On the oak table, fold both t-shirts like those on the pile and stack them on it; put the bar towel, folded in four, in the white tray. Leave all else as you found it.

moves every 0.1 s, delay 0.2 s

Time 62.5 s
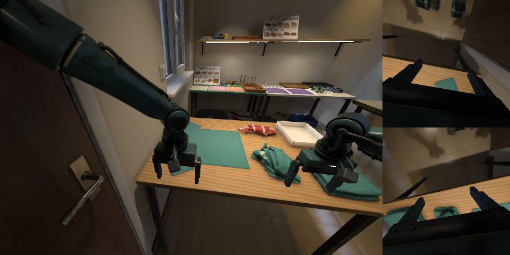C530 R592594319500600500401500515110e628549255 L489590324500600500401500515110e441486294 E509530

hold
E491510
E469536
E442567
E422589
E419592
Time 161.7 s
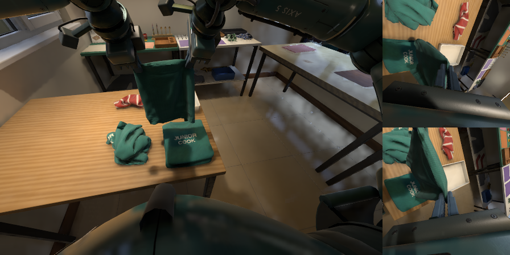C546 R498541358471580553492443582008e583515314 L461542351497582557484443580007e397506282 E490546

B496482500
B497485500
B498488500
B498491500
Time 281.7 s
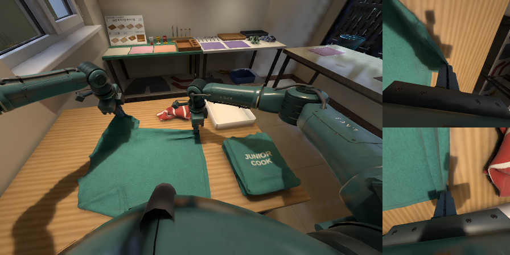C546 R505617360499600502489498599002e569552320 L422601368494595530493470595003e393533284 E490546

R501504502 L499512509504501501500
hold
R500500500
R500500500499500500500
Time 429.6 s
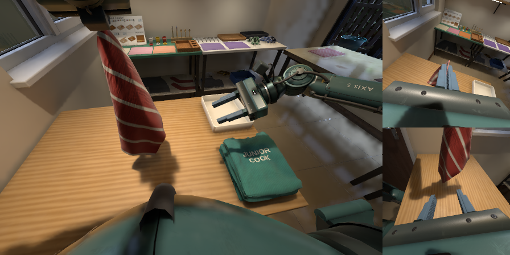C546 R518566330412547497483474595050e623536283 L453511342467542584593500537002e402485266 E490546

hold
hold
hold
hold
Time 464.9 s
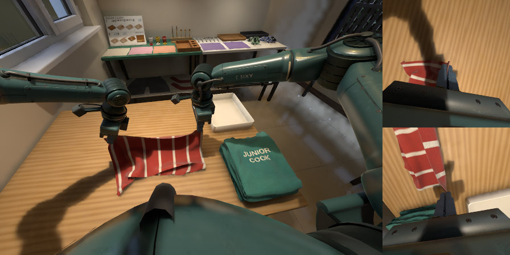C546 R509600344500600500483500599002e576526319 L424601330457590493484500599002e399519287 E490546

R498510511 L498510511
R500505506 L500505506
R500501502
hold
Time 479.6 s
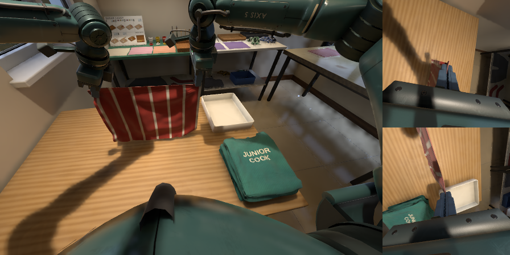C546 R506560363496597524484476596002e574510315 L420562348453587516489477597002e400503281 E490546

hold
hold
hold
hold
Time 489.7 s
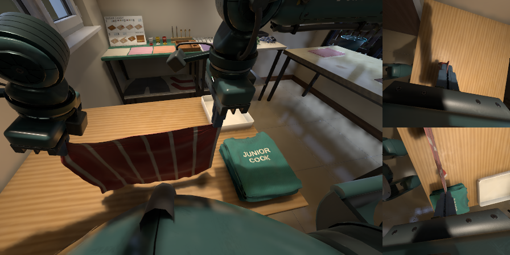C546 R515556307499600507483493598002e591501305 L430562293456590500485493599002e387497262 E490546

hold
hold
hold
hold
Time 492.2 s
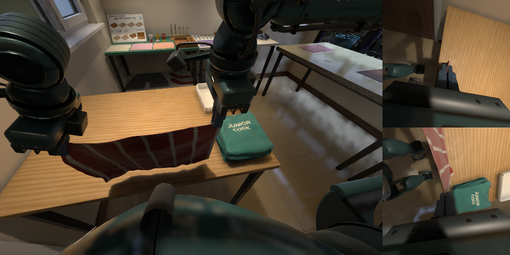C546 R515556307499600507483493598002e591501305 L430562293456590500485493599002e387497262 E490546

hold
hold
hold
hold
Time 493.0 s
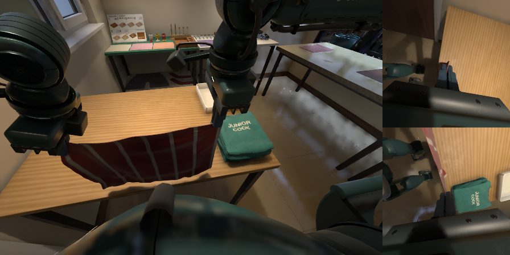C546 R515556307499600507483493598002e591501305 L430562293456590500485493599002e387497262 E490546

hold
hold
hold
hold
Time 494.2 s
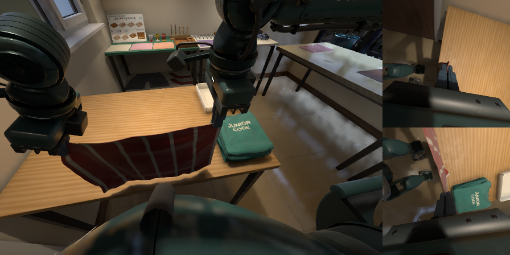C546 R515556307499600507483493598002e591501305 L430562293456590500485493599002e387497262 E490546

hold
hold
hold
R502502489497500499500 L501502488497499500500
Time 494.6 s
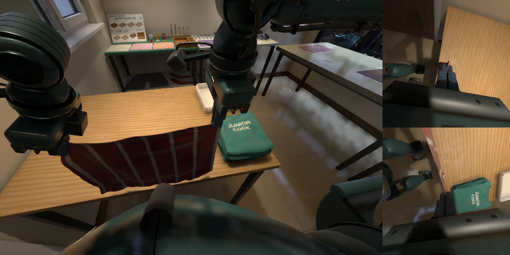C546 R515556307499600507483493598002e591501305 L430562293456590500485493599002e387497262 E490546

R503506477493500499500 L502505477493498499500
R503513473490500499500 L503511473491498498500
R504521475490500498500 L503519474490498498500
R503532482492500499500 L503530481492498499500
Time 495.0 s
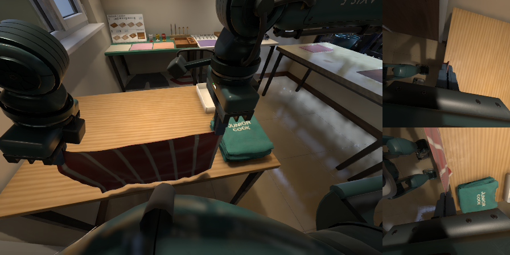C546 R516557301500600500483500599002e591502305 L430563286457590493483499599002e387498262 E490546

R501541490e498515509 L502539490496499500500e503513516
R500543500500500500500e496515509 L500542500500500500500e504514517
R499541508503499500500e495516510 L499539508503501500500
R497536519506499501500e495514508 L497533518506501500500
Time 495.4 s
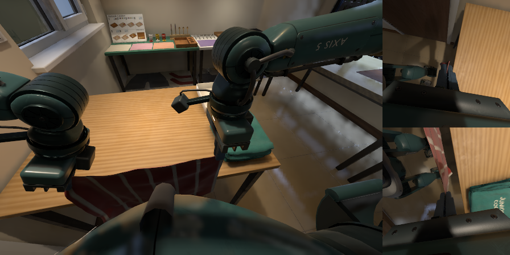C546 R517572294501600491484509598002e590508308 L431578279458589484482508598002e387503266 E490546

R496529529508500501500 L496527526508502501500
R495523536509500502500 L495521533509502501500
R493519540510500502500 L494516539509502501500
R493516542510500501500 L494513541509502501500
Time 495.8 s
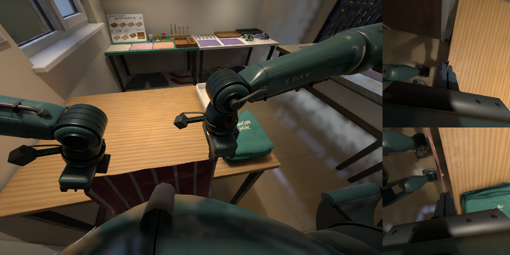C546 R516587304500600500483500599002e588514312 L430591288456590493484499599002e388509273 E490546

R493513542509500501500 L493512540509502502500e506504509
R494512542509500502500 L493511541508502502500e506504509
R493511542509500502500 L494509541508502501500e507506509
R493510543508500501500 L494508541508502501500e506506508
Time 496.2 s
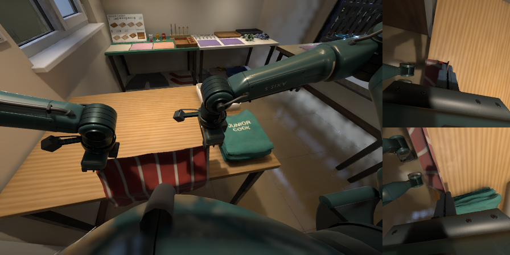C546 R513594322498599514483486598002e586518314 L427598306454589506486486598002e390513277 E490546

R493508543508500501500 L493507541508502501500e504512508
R493508542508500501500 L493506542508502501500e501517507
R493507542508500502500 L493505542508502501500e502515507
R493507543508500502500 L493505541508502501500e507511509
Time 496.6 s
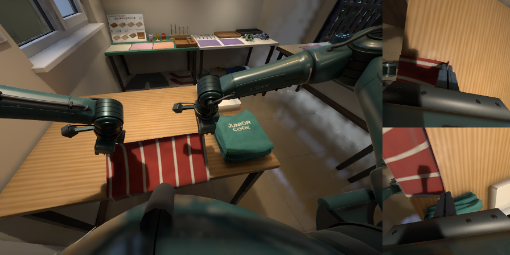C546 R509598341496597525484474595002e582522316 L424601324453587517489475596002e393516281 E490546

R493506543508500501500 L494504542508502502500e510507510
R493505542507500501500 L494504541507502501500e512507511
R493504541506500501500 L494503540506501501500
R494503533505500501500 L495502532504501501500
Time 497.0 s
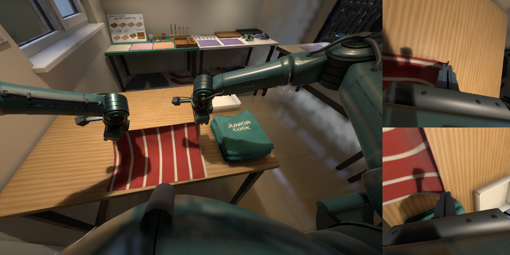C546 R506602360494593536484464592002e577525319 L421604342452583528493465593002e396521285 E490546

R496502523504500501500 L496501523503501500500
R498500512 L498500512
hold
R500500500 L500500500
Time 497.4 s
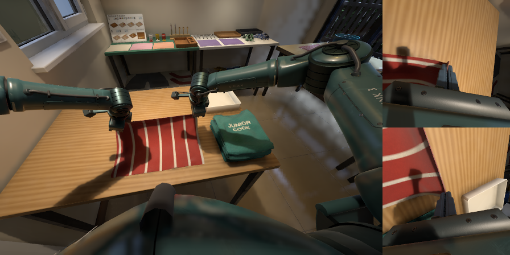C546 R504603373493591541485458589002e572528320 L419605355451581533494460591002e400525289 E490546

L500500500
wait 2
R501497494501500500500 L501498494501500500500
R502495487502500500500 L502497488
R503494479502500500500 L502496482502501501500
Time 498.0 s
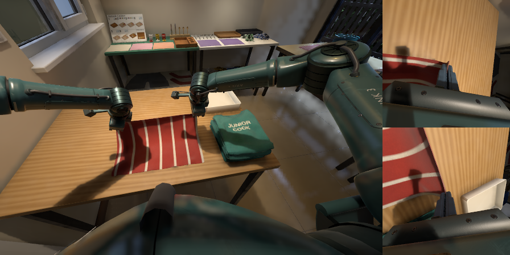C546 R504603373493591541485458589002e572529321 L419605355452581533494459591002e400525289 E490546

R504495474502500500500e510490496 L503496478503501501500
R504496472503500501500 L504497476503500501500
R505498471503500501500 L504498476503500501500
R504501471503500500500 L504502475503501500500
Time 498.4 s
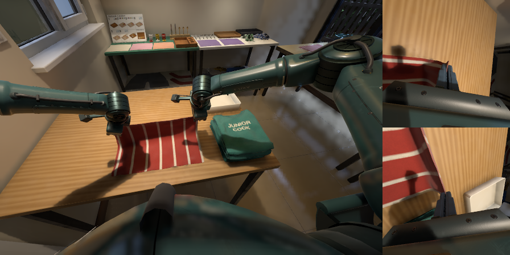C546 R505601364492589544484455588002e576525319 L420603348451580536495456590002e396523286 E490546

R503504471503500500500 L503504475502501500500e487509491
R503507471503500500500 L502506476502500501500
R504510472503500501500 L502508476503500501500
R505512474503500501500 L504511476504501501500
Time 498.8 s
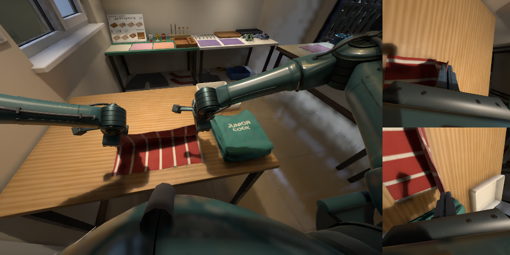C546 R507601352492587549485451586002e580524318 L421603337451578540497453588002e392524282 E490546

R504513475504500501500e499508501 L504513477504501501500
R503516476504500501500e496510503 L503515479504501501500e497515499
R503518477504500500500 L503517480504501501500e494522498
R504521479504500500500 L503518482504501501500e498523500
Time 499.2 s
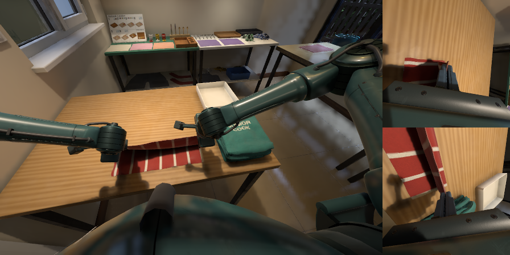C546 R509605340490584553486446583002e581527318 L423607327450575545498448585002e390527281 E490546

R503522482505500501500 L503519484504501501500
R502519487504500501500 L502516488504501500500
R501514492503500500500 L501512492503500500500
R501507496 L500506496
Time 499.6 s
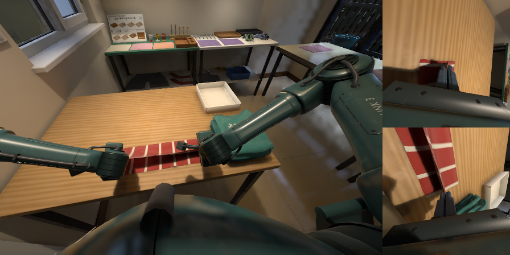C546 R510615331490580559486440579002e578535319 L424616319450571550500443582002e389537281 E490546

hold
hold
hold
hold
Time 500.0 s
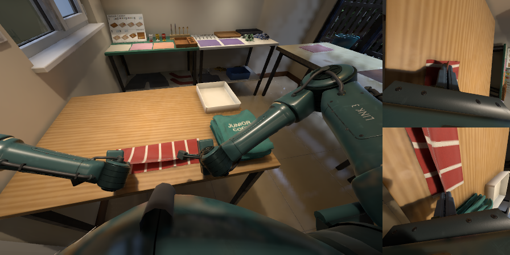C546 R511618328490579561486438578002e577539320 L425619316450570552500441580002e389540282 E490546

R500500501
L500500501
R500500501
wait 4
R500502498501500501500 L500502498501501500500
R501504496 L501503497502501501500
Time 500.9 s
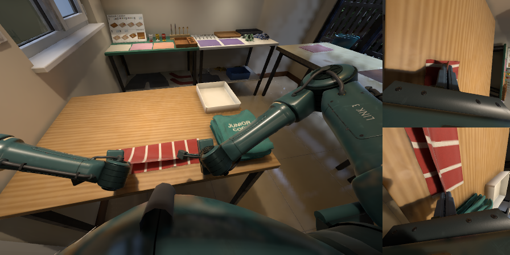C546 R511618329490579561486438578002e577539320 L425619317450570552500441580002e389540282 E490546

R502506494502500500500 L501505495502500501500
R502508493503500500500 L502506494503500500500
R501507493503500501500 L502506494503501500500
R501504495502500501500 L501504496502501501500
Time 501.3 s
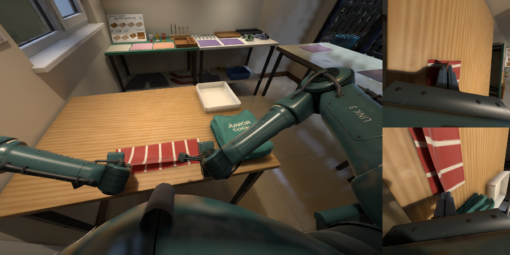C546 R511620327489578562487437577002e577541320 L425620315450568553501439579002e390541282 E490546

R500502498 L501502498
R500501499501500500500
hold
hold
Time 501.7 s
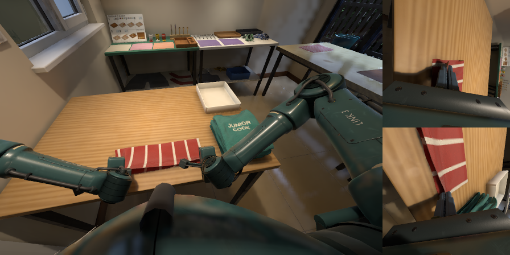C546 R512622325489576564487435575002e576544320 L426622313450566556503437577002e391544283 E490546

hold
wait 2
R500500500500500500522 L500500500500500500522
hold
hold
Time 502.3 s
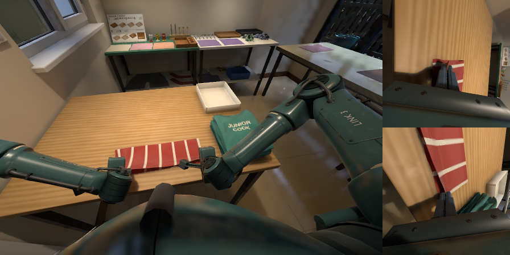C546 R512622325489575565487434574002e576545320 L426622313450566556503437577002e391544283 E490546

hold
R500499499 L501499499
R501492492 L506493493
R503484486 L511486487500499499500
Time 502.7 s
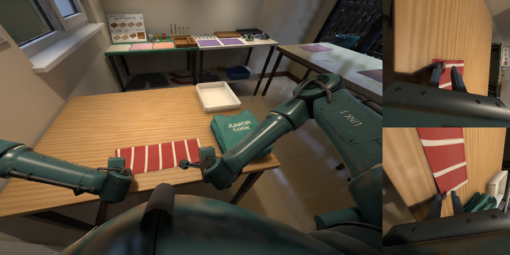C546 R512622325489575565487434574024e576545320 L426622313450566556502437577024e391544283 E490546

R503478486497499499500e501484500 L509479488500496495500
R503475490495498497500 L503475493499493491503
R503475494494498497500 L496475496498491488500e480479482
R503479495493498497500 L493478497498491487500
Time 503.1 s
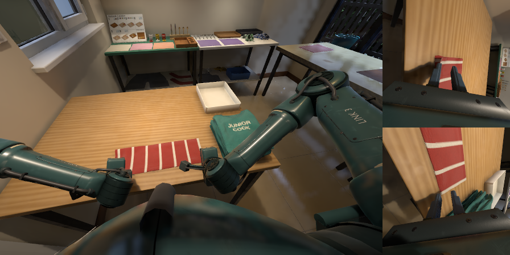C546 R512616320489576563486436575024e576541320 L429616309451568554498437577024e390543282 E490546

R502487498495498498500 L495486498499494492500
hold
hold
hold
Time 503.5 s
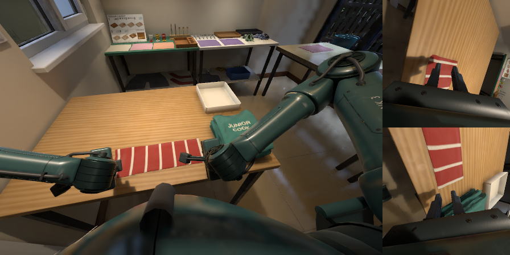C546 R514607318490582556481443580024e580532319 L427607308456577547479440577027e383536275 E490546

hold
hold
R503492499497499498500 L496494499499495494503
R505483499494497496500 L493489498498490487504
R506479499493495496500 L493490498498488486500
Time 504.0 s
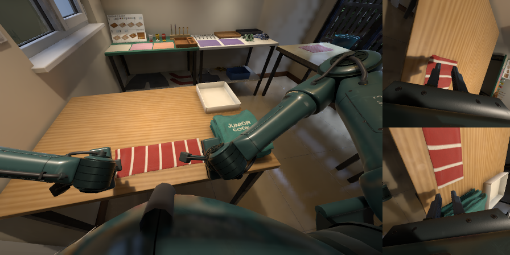C546 R514607318490582556481443580024e580532319 L427607308456577547479440578027e383536274 E490546

R508480499493493495500 L495496500498487487500
R510480500494491495500 L496499502498486488500
R511479501495489495500 L496500504498485488503
R514479502495489494500 L497500505498485489500
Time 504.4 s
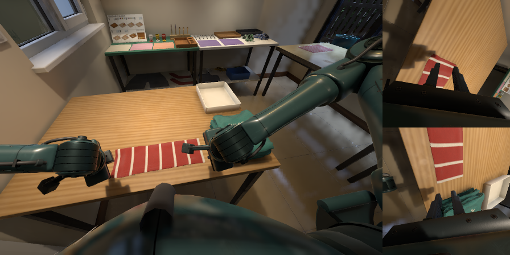C546 R517599318491588547472452583024e587524315 L424604307464586538455449573031e376534265 E490546

R516479503495489494500 L497500506498486489500
R518480503495489494500 L497500508498486489500
R520481503495489494500e524489478 L497500509498486489500
R521482503495489494500 L497500509498486488500
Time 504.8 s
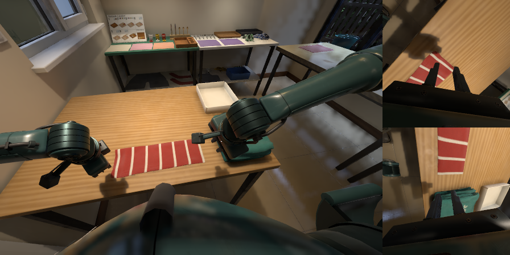C546 R522590318491592539454462580024e597516307 L423604309473592528432461562034e374534260 E490546

R522482503495489494500 L497500509498485488504
R523483503495489494500 L498500509498485489500
R523485504495489494503 L498500508498486489500
R523487504496487495500 L497501507497486490500
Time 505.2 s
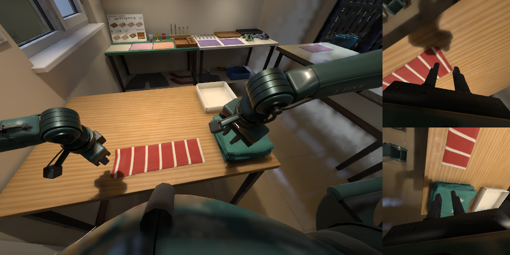C546 R531582319493595530438472574024e608513298 L422604313484597520414477545034e372535257 E490546

R524487505496484496506 L497503506496485492500
R526488506495482495500 L498504506496485493500
R528489508495482495503 L498506506496485493500
R529490509496483496500 L497508506495485493500
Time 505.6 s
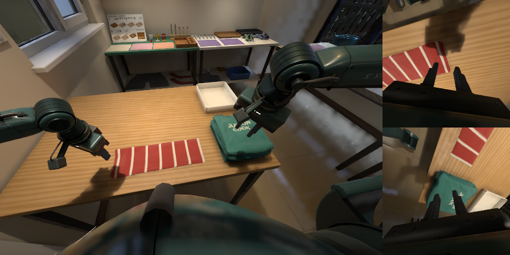C546 R542575321495597523423481561030e616516289 L420604317495599513404492525038e372536257 E490546

R530490510496483496503 L497509506495486493500e501500505
R532491510496482495500 L498511506496486493500e502500505
R532492510496482495500 L498511506496486493500
R527494509496486496500 L498509505497488494500
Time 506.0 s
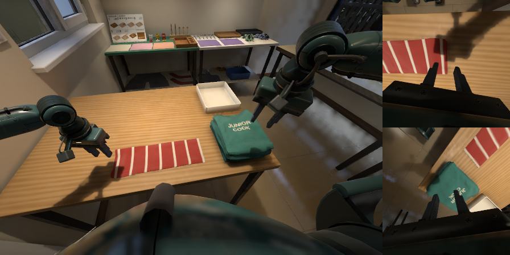C546 R554571325495599515409490539036e622521282 L419608319504600506400504503038e372537258 E490546

R519496507497490497500 L499506504498491496500
R510498504 L499504502
hold
L500500500500500500500
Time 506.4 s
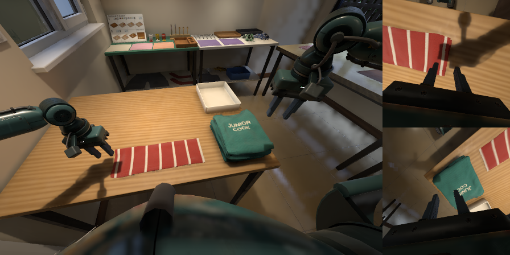C546 R565568329498600509402496519036e624524278 L418612321512599502402512484038e373539259 E490546

R500500500500499500500
Re500497499
hold
hold
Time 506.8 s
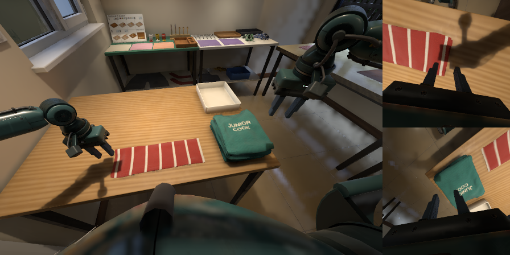C546 R566567329498600508402497517036e625524278 L418612321512599502402512483038e373539259 E490546

L502506500
L504511500500500501500
L505517500499500502500
L505521501500500502500
